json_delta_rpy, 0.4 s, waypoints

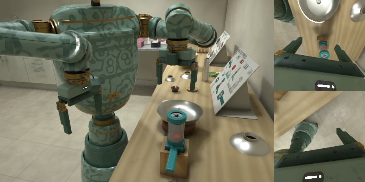R 389 -217 1018, 0 -1 -100, 37 -93 1, 110. L 443 96 1070, -1 0 -100, 93 37 -1, 110. Base. Camera 899 -362 1318, -77 50 -39, 56 83 -4

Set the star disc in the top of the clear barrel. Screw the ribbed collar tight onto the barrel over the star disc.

{"done": true}
